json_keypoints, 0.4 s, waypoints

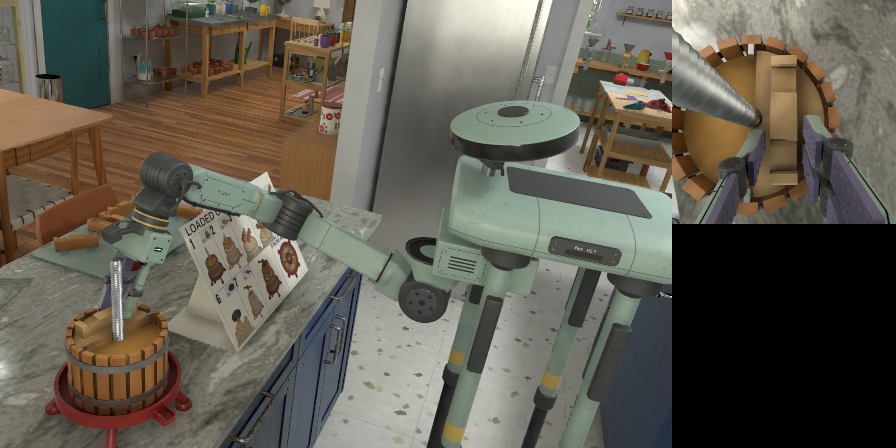R 758 385 201, 16 39 -91, 92 -38 0, 32. Base. Camera 258 1182 808, 15 -90 -41, -97 -22 13
{"arm": {"points": [738.4, 338.4, 309.4, 734.2, 394.9, 200.5, 781.9, 375.3, 200.7]}, "base": [0.0, 0.0, 0.000]}

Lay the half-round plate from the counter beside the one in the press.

{"arm": {"points": [734.9, 309.1, 351.3, 730.1, 366.1, 242.7, 778.0, 346.8, 242.7]}, "base": [0.0, 0.1, 0.000]}
